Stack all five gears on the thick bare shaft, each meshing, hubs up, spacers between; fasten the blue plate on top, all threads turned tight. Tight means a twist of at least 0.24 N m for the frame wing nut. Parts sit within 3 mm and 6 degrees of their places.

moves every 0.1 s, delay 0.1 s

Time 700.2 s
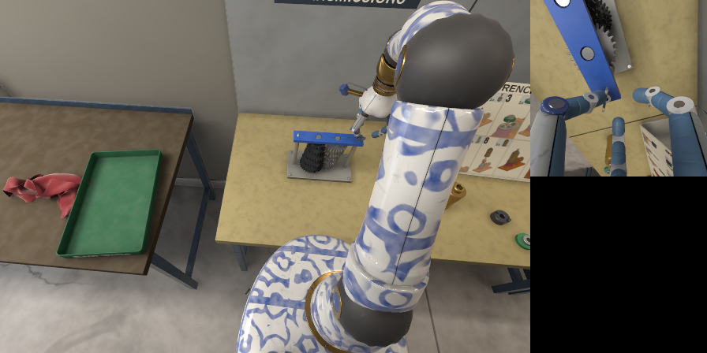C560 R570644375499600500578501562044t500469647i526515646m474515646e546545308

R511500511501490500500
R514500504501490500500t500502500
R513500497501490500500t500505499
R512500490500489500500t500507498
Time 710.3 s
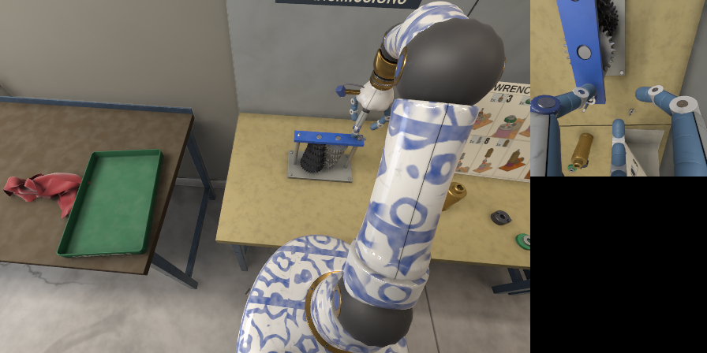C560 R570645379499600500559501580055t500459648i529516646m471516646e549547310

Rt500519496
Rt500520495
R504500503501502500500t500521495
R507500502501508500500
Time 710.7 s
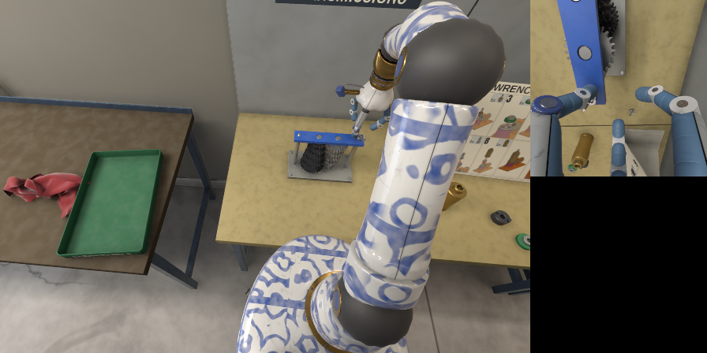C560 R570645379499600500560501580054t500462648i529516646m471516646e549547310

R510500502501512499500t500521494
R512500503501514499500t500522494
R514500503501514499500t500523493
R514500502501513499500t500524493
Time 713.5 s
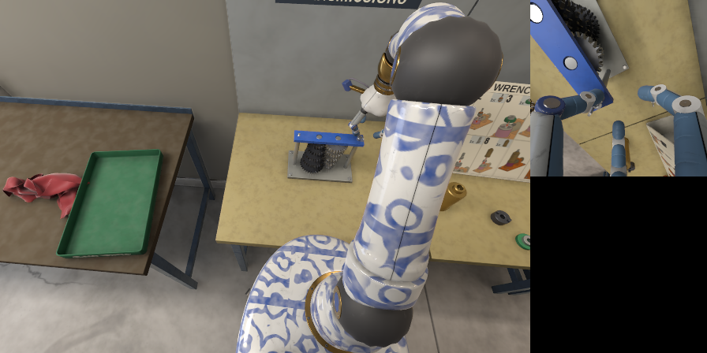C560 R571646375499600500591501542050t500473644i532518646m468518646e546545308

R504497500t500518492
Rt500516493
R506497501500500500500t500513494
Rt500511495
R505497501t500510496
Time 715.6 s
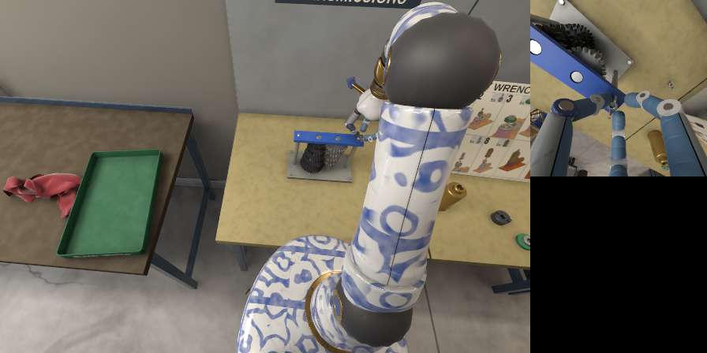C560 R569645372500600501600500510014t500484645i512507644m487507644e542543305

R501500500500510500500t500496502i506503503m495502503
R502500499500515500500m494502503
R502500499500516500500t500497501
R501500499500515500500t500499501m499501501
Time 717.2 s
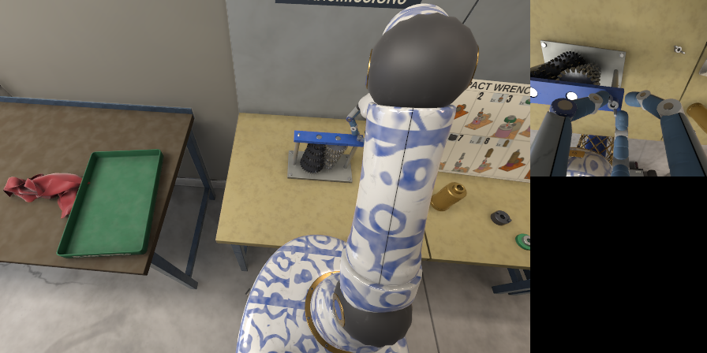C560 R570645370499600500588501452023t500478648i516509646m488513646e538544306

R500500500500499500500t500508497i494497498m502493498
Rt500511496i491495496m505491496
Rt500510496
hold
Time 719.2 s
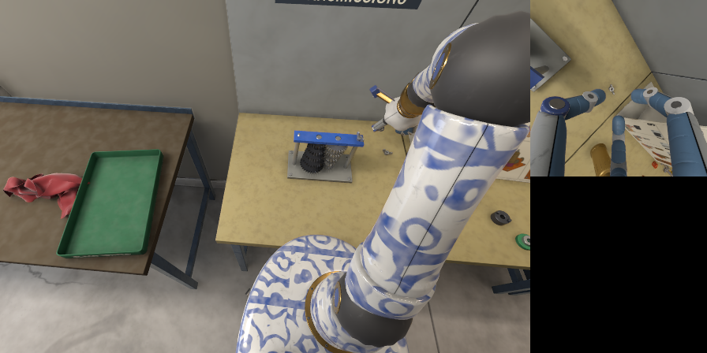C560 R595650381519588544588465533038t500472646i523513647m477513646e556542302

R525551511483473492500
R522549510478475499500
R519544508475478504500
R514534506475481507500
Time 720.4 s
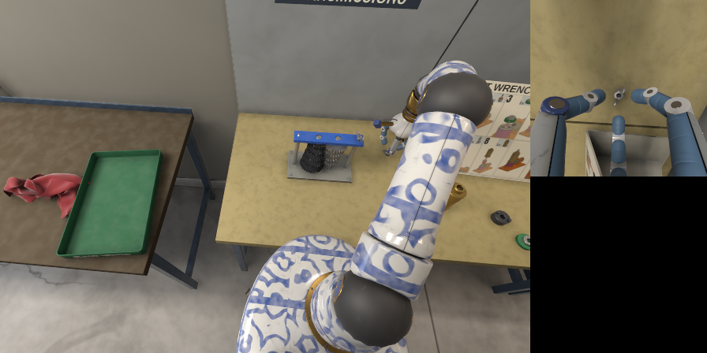C560 R608680386499600501551500586038t500472646i523513647m477513646e574574325

hold
R499509500500501500500t500504500i496498500m504498500
R498517501500502500500
R499517501t500504500i496497500m504498500
R500511500t500504500i495497500m504498500
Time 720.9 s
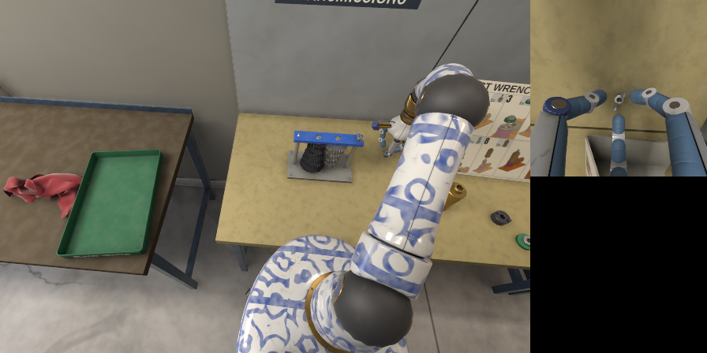C560 R607685386499600500552500585032t500476646i521512647m480512647e574578327

R500505500t500504500m504498500
Rt500504500i495498500m504498500
R500500500t500504500i495497500m504497500
Rt500504500i495497500m504497500
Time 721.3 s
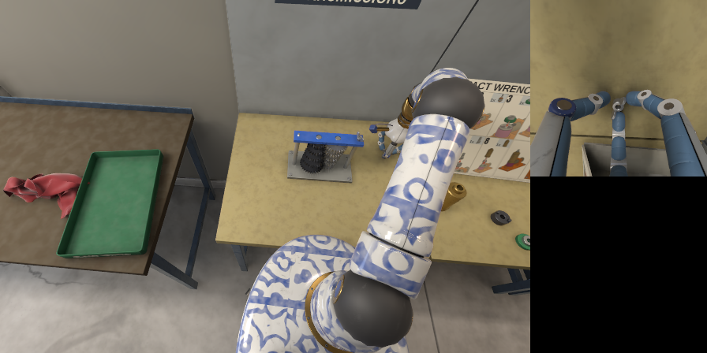C560 R607687386499600500552500585022t500480646i516509647m484510647e574578327

Rt500504500i495497500m504497500
Rt500504500i495497500m505497500
Rt500504500i495497500m505497500
R500499500t500499500i499499499m503498499
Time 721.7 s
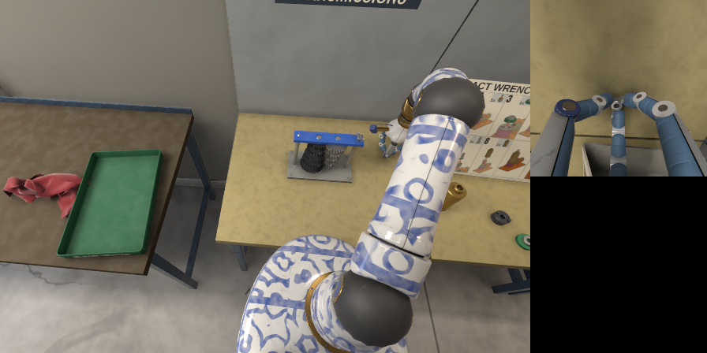C560 R607687386499600501552500585013t500484647i512507647m487507647e574578327

R500490500t500503498i495497497m505497497
R499478500t500507496i491495494m509495494
R496464499t500510495i489494493m511494493
R492454499i490494494m510494494
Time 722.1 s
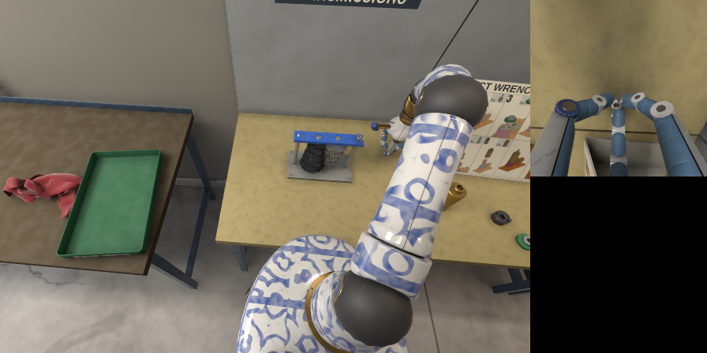C560 R607681386499600501552500585011t500484646i510505646m489506646e573573325

R486448498m509494495
R480448497
R473452495
R468455495
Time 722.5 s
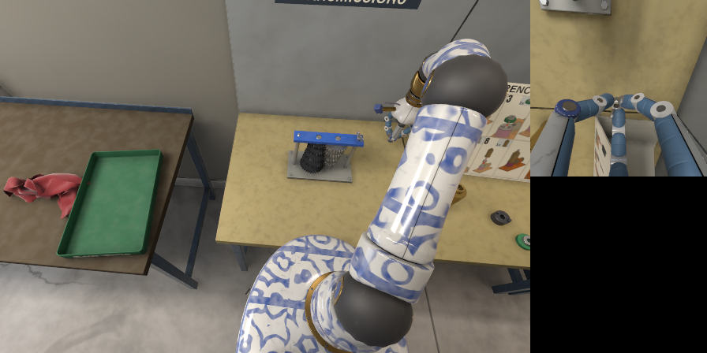C560 R600659385500600501552499585010t500485646i510505646m489506646e565559318

R462460494
R457465493
R452473493
R449482493
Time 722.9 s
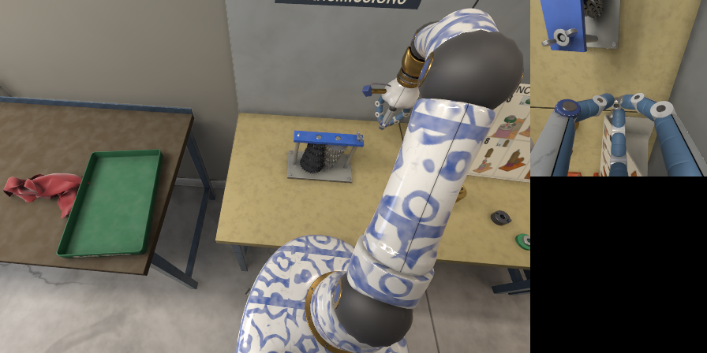C560 R583643382500600501552499585010t500485646i510505646m489506646e555548310

R446490492i491494495m509493494
R445495491
R445498492
R445499492
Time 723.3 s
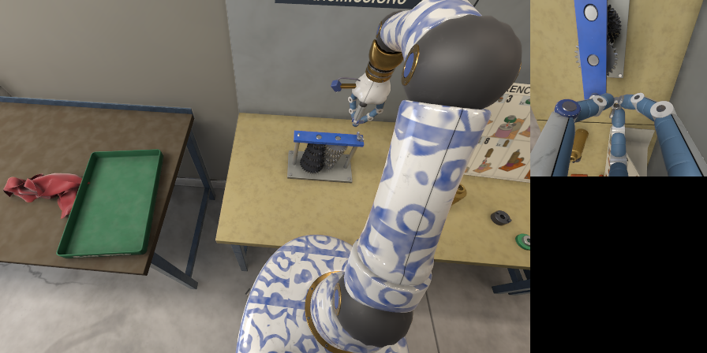C560 R560639378500600501552500585010t500485646i510505646m489506646e545543304

R444500492
R445500492500501500500
R450500493t500509496m508493495
R457499494
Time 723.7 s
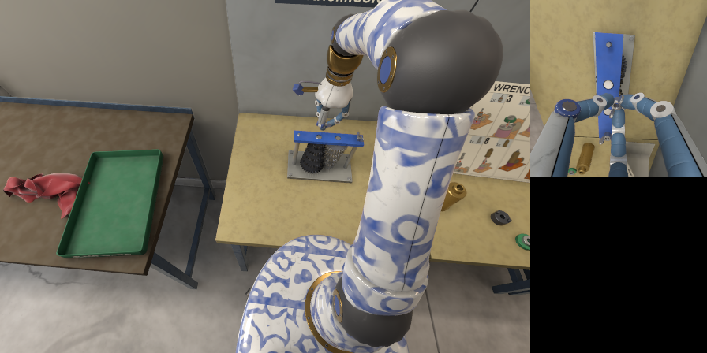C560 R536639375500600501553499585010t500485646i510505646m489506646e537541301

R468499495
R480500497
R491500499
hold
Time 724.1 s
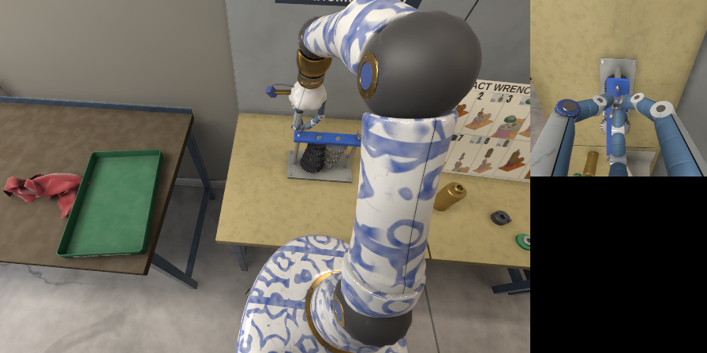C560 R524639373500600500553500585010t500484646i510505646m489505646e534540300

hold
Ri492494495
R501501500499500501500
R501506501496500503500
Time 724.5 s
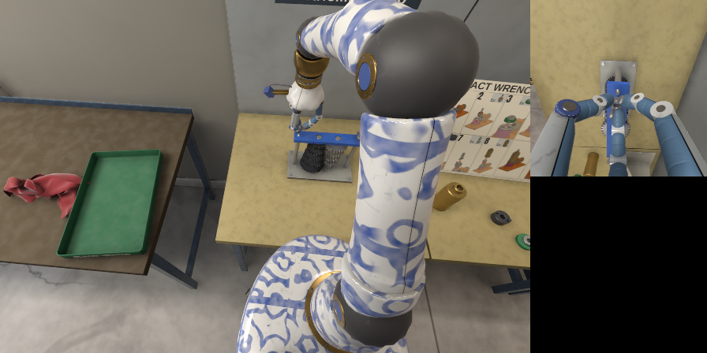C560 R524639373500600500553500585010t500484646i510505646m489505646e534541301

R501511502493500505500
R500512502494500504500
R500510501
R500508500
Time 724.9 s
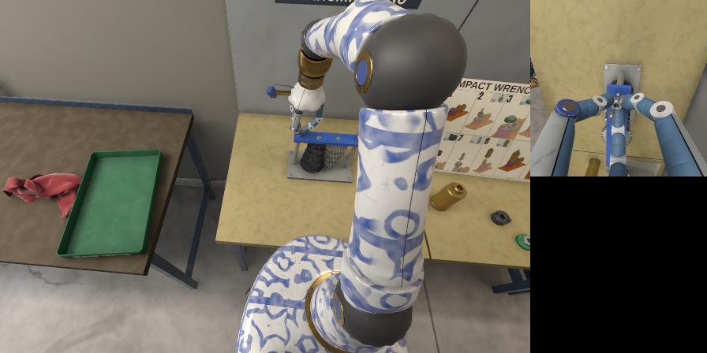C560 R524643373494600492553509584010t500484646i510505646m489505646e535544306

R501507500501502500500
R501504499501517500500
R501501498500534500500i493493496
R501500498500547500500
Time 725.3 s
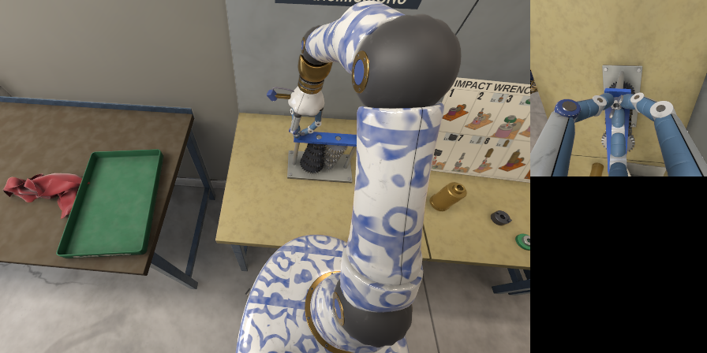C560 R524646373493600494566509574010t500485646i510505646m489506646e535544306

R501500498500554500500t500510495i492494495m507492495
R501500497500556500500
R501500497500556500500
R500500497500556500500t500509496i491495495m506491496
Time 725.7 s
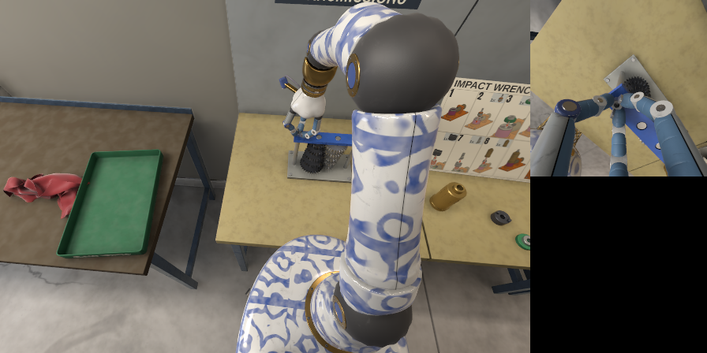C560 R525646373490600500599510506010t500485646i511504646m490506646e531542302

R500500497500553500500
R500500498500534500500
hold
hold
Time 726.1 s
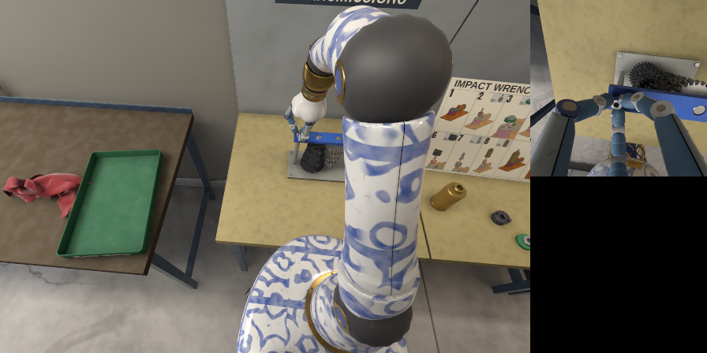C560 R525646372491599506585510448010t500484646i511504646m490506646e528541299

hold
Rt500505498i495497498m503496498
R500501500t500501500i499500500m501500500
Rt500499500i501501500m499501500
R500500500499500499500t500499500i502501500m498501500
R503497501497500495500t500498500m498501500
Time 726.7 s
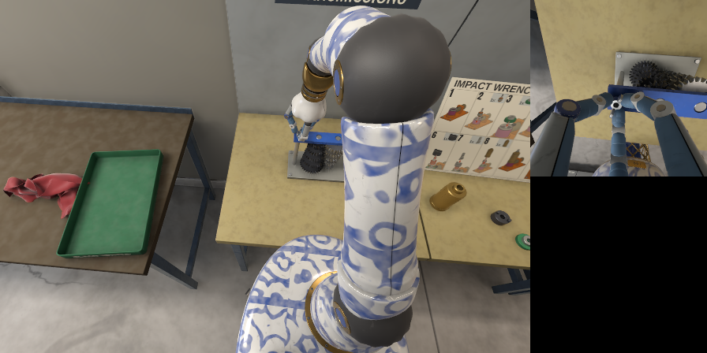C560 R525646372492600505585510448013t500482647i512505646m489506646e528541300

R507493503496500492500t500497500i503501500m497501500
R513494504497497494500t500492499i509506500m491505500
R518496504499493498500t500486498i513509500m487508500
R519498501500491500500t500489499
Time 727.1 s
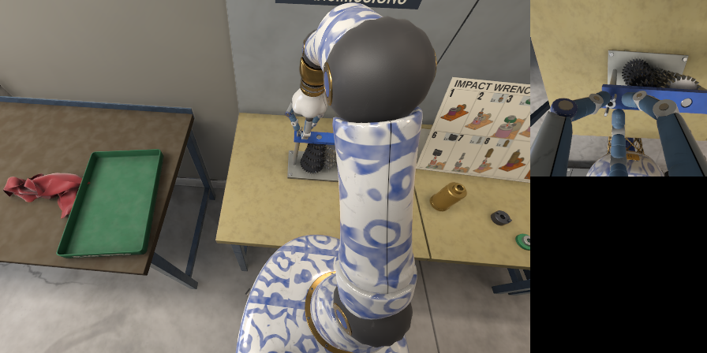C560 R529644373499600501587501450025t500476647i517508646m484509646e527542302

R517499497500491500500t500493499
R512500491500491500500
R508500488500491500500t500502499
R501500486500492500500t500505499
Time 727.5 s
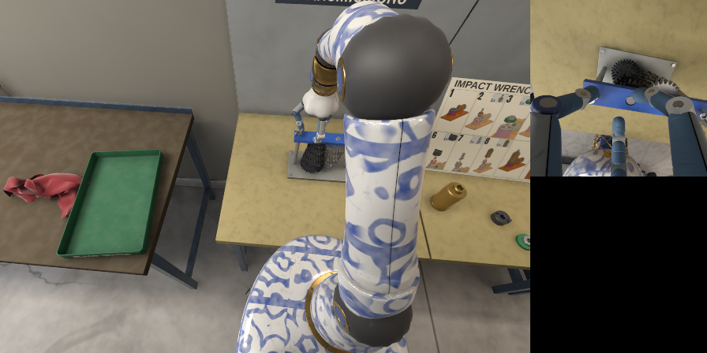C560 R535644371499600501593501462048t500462647i526514646m475515646e530540300

R494500484499491500500t500507499
R488499489499491500500t500506500
R485500494499490500500
R483500503500490500500t500501501
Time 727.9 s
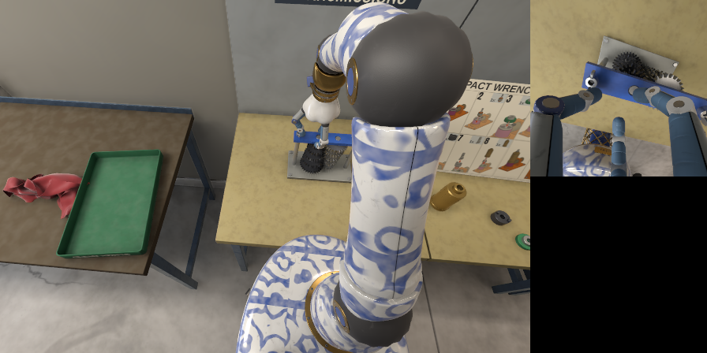C560 R532644367499600501596501474042t500471645i526514646m475515646e530539297

R484501509500491500500t500498502
R489501514500492500500t500495502
R495500518500491500500t500494502
R502500518500491500500t500494501
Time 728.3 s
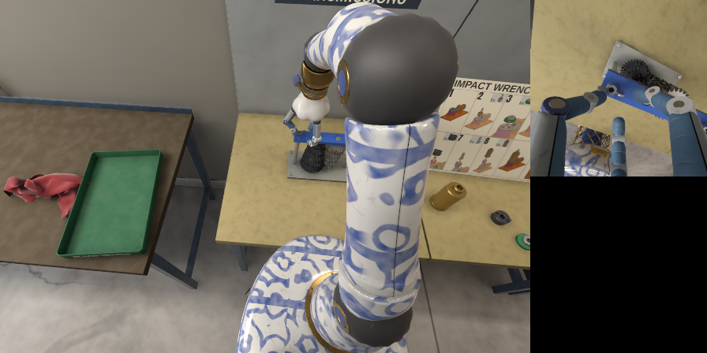C560 R527644371500600500599500487041t500473646i526514646m475515646e529541301

R508500517500491500500t500494501
R513500512500492500500t500496501
R515500507500492500500
R515500500501492500500t500501500
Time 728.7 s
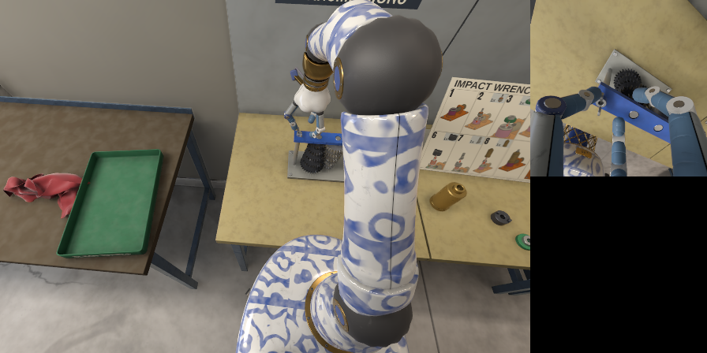C560 R531644377500600500600500500047t500465648i526514646m475515646e531544305

R514501494501492500500t500503499
R510500489500491500500t500505499
R505500485499491500500t500506499
R497500483499491500500t500505499
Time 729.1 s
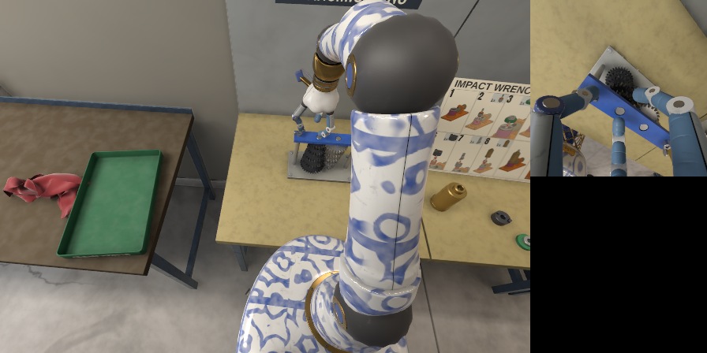C560 R535644375499600501599501512046t500466647i526514646m475515646e533542302

R491500486499491500500t500505499
R485500493500491500500
R483500499500491500500t500498500
R483501506500491500500t500496501
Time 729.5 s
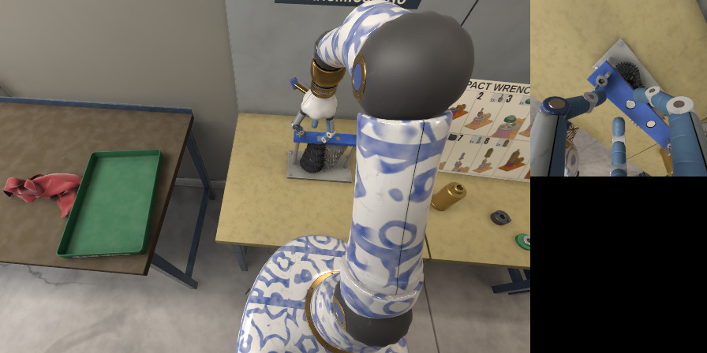C560 R531644371499600501597501525040t500475645i526514646m475515646e532540300

R486501512500491500500t500494501
R491500517500491500500t500493502
R497500519500491500500t500493502
R504500518500492500500t500495501
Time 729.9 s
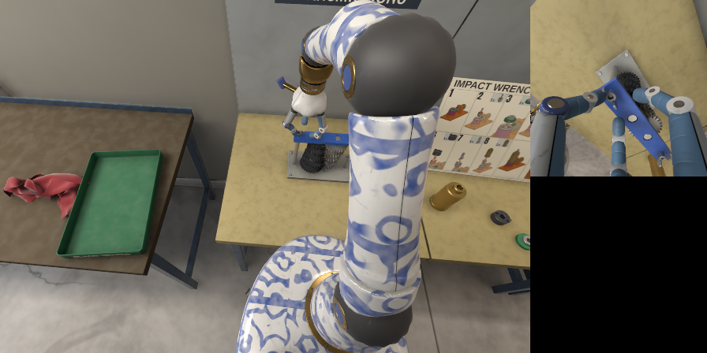C560 R527644376499600500592500538044t500470646i526514646m475515646e531543305

R510500515500492500500t500497501
R514500509500492500500t500499500
R515500503501491500500t500502500
R513500496501491500500t500505499
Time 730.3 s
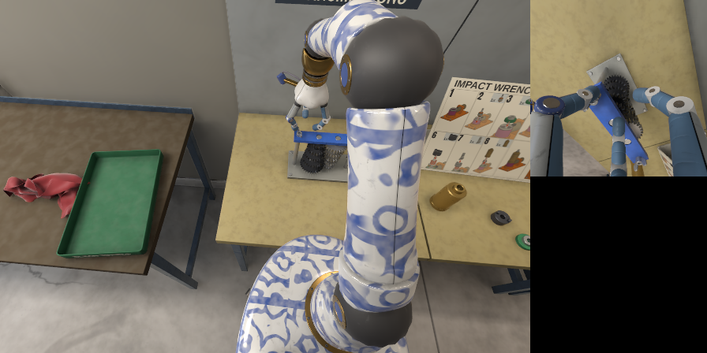C560 R531644381499600500587501549048t500463648i526514646m475515646e534545307

R511500490500492500500t500506499
R507500484499491500500t500506499
R500500483500491500500
R492500486500491500500
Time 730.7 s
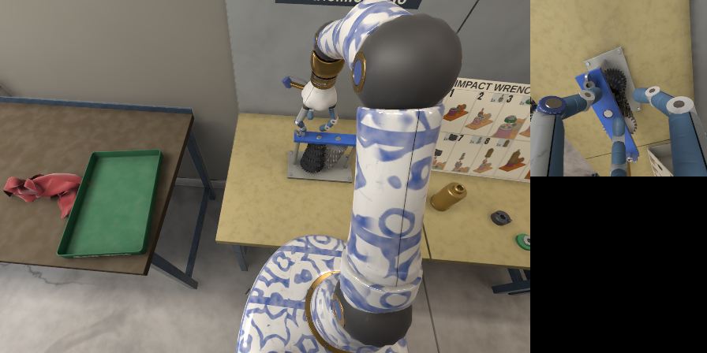C560 R534644377499600501580500560042t500471646i526514646m475515646e535542304

R486500490499491500500
R482500497499491500500t500497501
R481500503500491500500t500495501
R484500509500491500500t500494501
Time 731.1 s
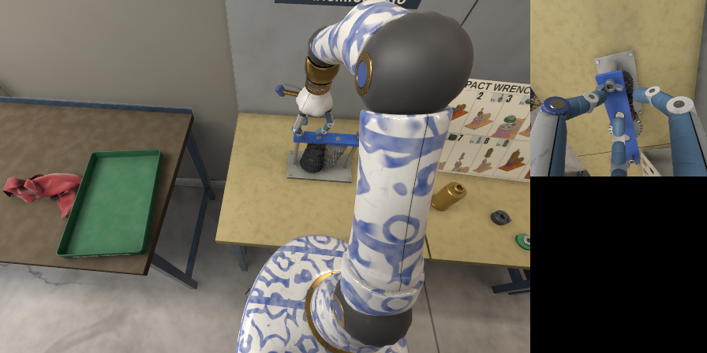C560 R528644374499600500572500570041t500474646i526514646m475515646e534542303

R488500514500491500500t500493501
R494501517500492500500t500495501
R500500518500492500500t500497501
R506500515500492500500
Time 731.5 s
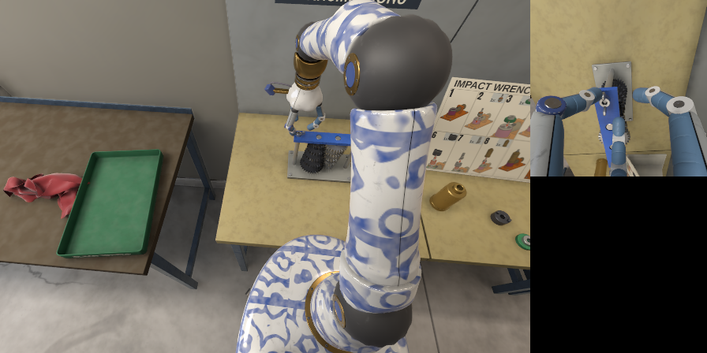C560 R524644380499600500562501579046t500466647i526514646m475515646e533546308

R511500511501491500500t500502500
R513501504501491500500t500504499
R515500498500492500500t500506499
R514500491500492500500t500506499
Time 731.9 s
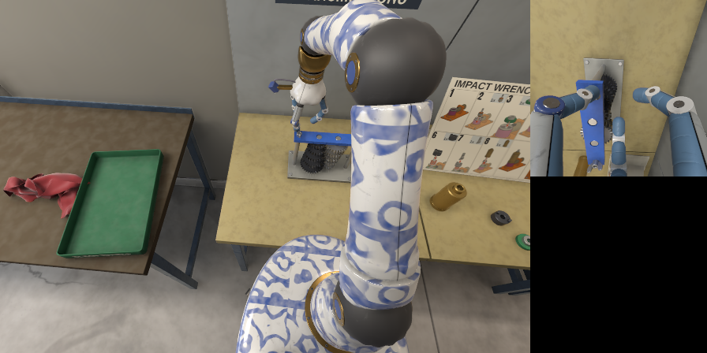C560 R528644383499600500551500586046t500466647i526514646m475515646e536546309

R510500486500491500500t500504499
R501501484500490500500t500502499
R494501485500491500500t500499500
R488501488500491500500t500497501
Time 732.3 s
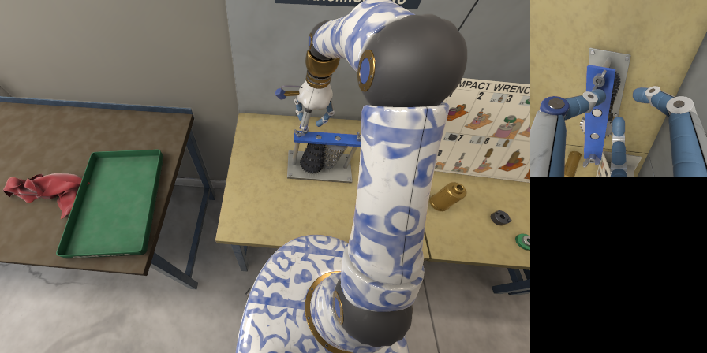C560 R530644378499600501540500592041t500474645i526514646m475515646e537543305

R484501493499492500500t500495502
R483501500499495500500t500494502
R484501504t500494502
R489500503t500494502
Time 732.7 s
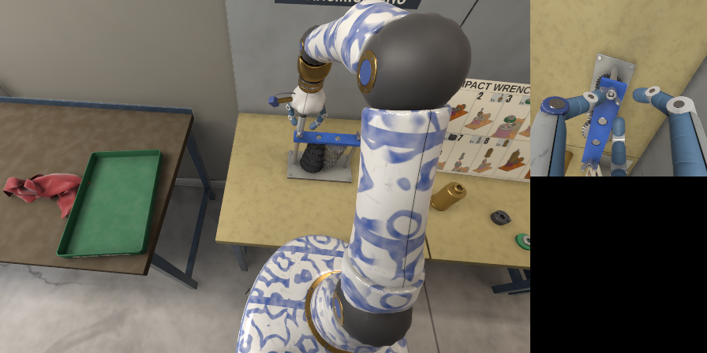C560 R525645376499600500531500595042t500472646i526514646m475515646e535544306

hold
hold
hold
R500500503t500501499
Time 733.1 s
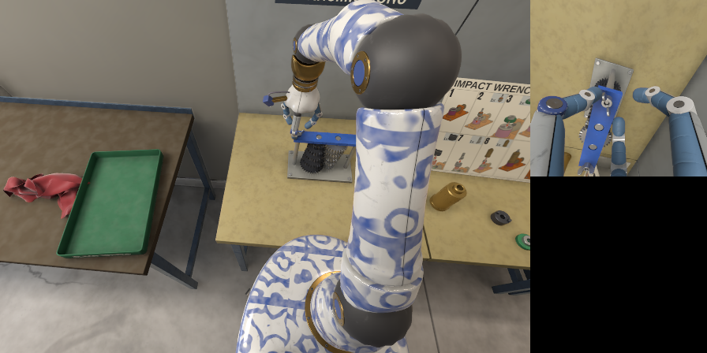C560 R523645377499600500531501595045t500467648i526514646m475515646e535544306

R501500504
R500500506t500502499
R499500507501501500500t500504499
R499500507501503500500t500505499
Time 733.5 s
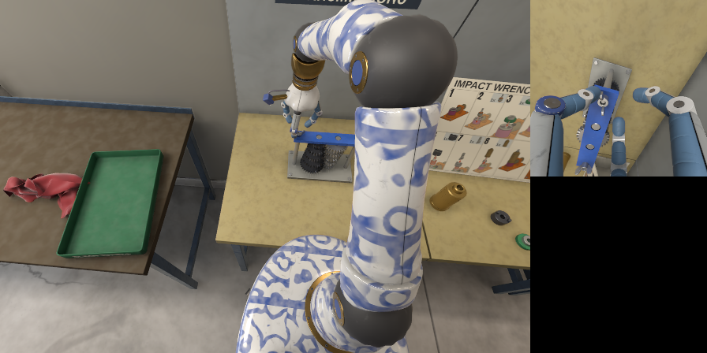C560 R523645379499600500531500595046t500466647i526514646m475515646e535545307

R500500507500505500500t500506499
R502500508500507500500t500506499
R504500507500509500500
R506500506500511500500t500507498
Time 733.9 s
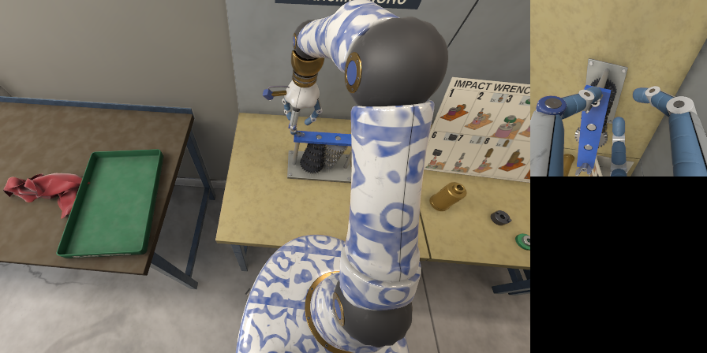C560 R523645382499600500540501591046t500466648i526514646m475515646e534546309

R508500506500513500500t500508498
R510500506501515499500t500509497
R511500505501516499500t500511497
R512500504501515500500t500513497
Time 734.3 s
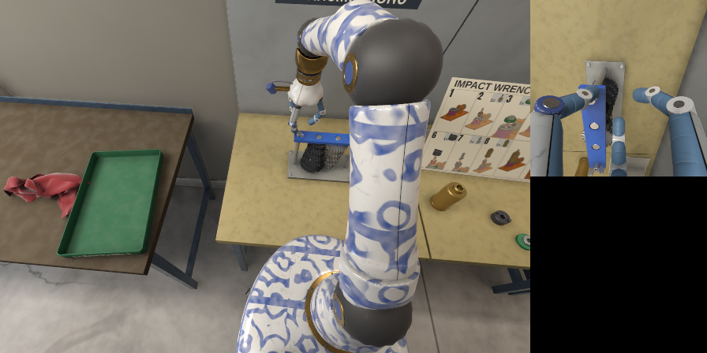C560 R526645383499600500558501581049t500462648i526514646m475515646e534547310

R512500504501513500500t500516496
R512500503501511499500t500518496
R512500503500509499500t500520495
R510500503500506499500t500522494
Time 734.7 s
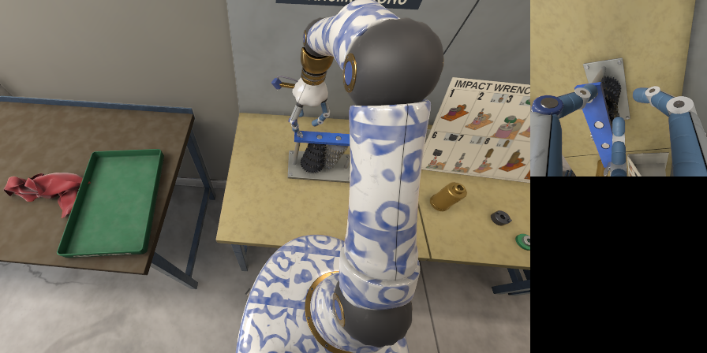C560 R529645383499600500571501570050t500460648i526514646m475515646e534547310

Rt500524493
Rt500526492
Rt500528492
Rt500529491
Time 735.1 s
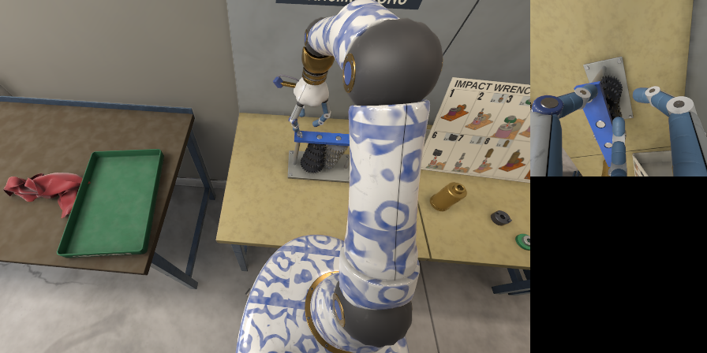C560 R529645383499600499573501569049t500461648i526514646m475515646e534547310

R509500503501501500500t500530490
R512500501501507499500t500531489
R515500499501514499500t500532488
R516500498501518499500t500533488
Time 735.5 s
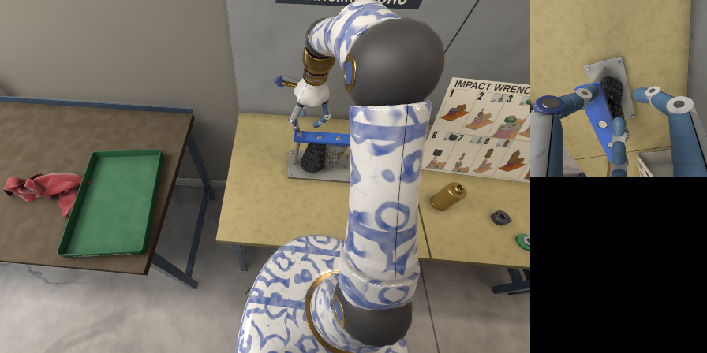C560 R530645382498600500579502561048t500463648i526514646m475515646e535546309

R517500497501519499500t500533487
R517500496500518498500t500534486
R517500496500516498500t500535486
R517500496500513499500
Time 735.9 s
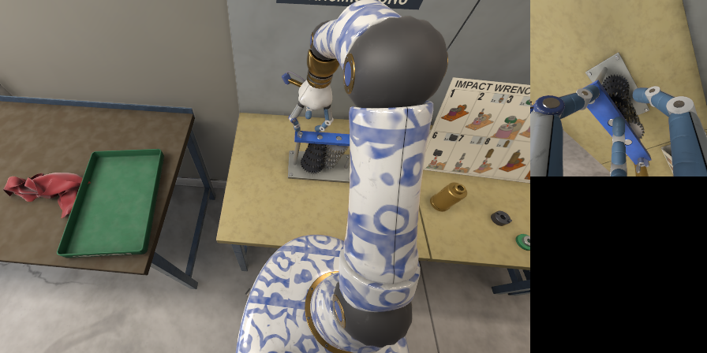C560 R532645380498600500593502538048t500463648i526514646m475515646e534545307

R517500497500510499500t500536485
R516500498500506498500
hold
hold
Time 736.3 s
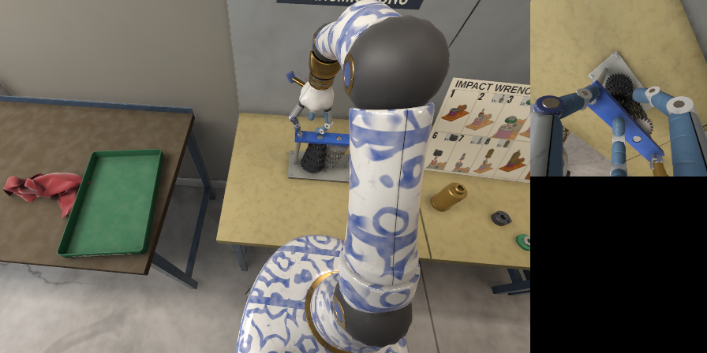C560 R532645379498600501596502528048t500463648i526514646m475515646e534544306

R508500501t500532486i504503500m495502500
R499499502t500527487i509506500m491505500
R492499503t500521489i511507500m489506500
R489496503t500517491
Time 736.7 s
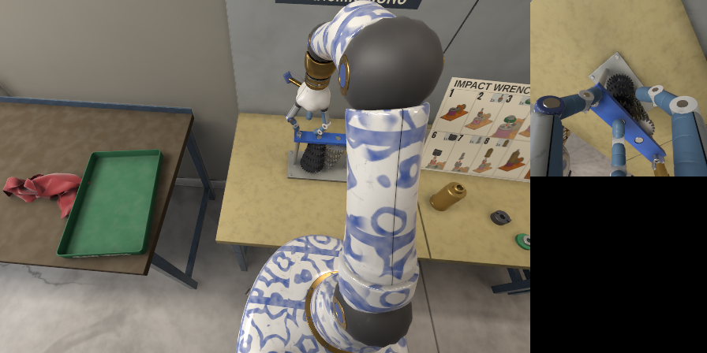C560 R529645379499600500596501528054t500471644i533519647m468519646e531545307

R493488503t500511494
R497482499501500500500t500496501i502501500
R500479492506500501500t500480507
R502477484511500502500t500477508
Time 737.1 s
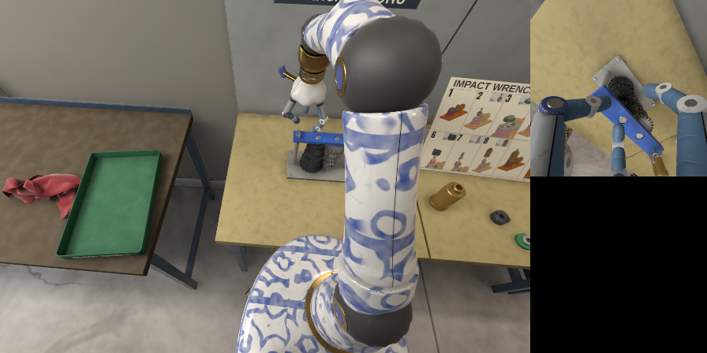C560 R527639379499600504596500528057t500475641i537522646m463521646e531542302

R503470474518500502500t500482505
R503464469523500502500t500491502
R503464468523500502500
R503470473519500502500
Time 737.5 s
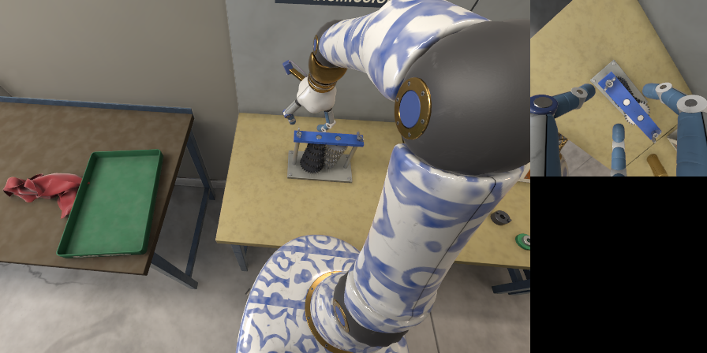C560 R528625368496594534596494527069t500457646i537522647m463521646e538530274

R502479482513500502500
R501487489507500501500
R500494495503500500500
hold
